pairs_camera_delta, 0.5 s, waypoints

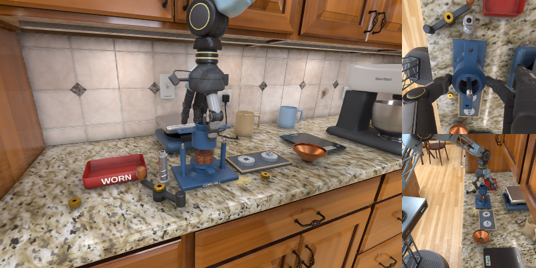R 11 -17 574, -2 95 32, -37 -31 88, 67, tips 0 -47 175, 30 104 172, 0 44 178, -30 104 172. Camera 1234, 2 -95 -31

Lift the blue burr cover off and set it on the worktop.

position x=-1 y=-98 z=-35 rotation rx=-0.1 ry=+0.0 rz=-0.1 grip=-15 thumb thumb_x=+0 thumb_y=+22 thumb_z=-4 index index_x=+0 index_y=-8 index_z=+4 middle middle_x=+0 middle_y=-35 middle_z=-9 ring ring_x=+0 ring_y=-7 ring_z=+3
